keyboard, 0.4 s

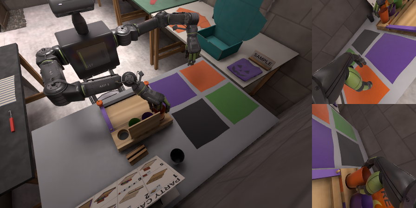R 28 620 381, 20 93 -31, 95 -26 -16, 55, tips 15 12 125, 24 80 125, 7 83 125, -10 43 56, -22 42 51. L 214 581 731, 0 100 0, -21 0 98, 56, tips 15 -11 125, 24 -82 125, 6 -82 125, -10 -41 66, -21 -39 60. Base. Camera 725, 1 83 56, 100 -1 0

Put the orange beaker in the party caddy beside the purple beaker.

R> f10 x14 L> x1
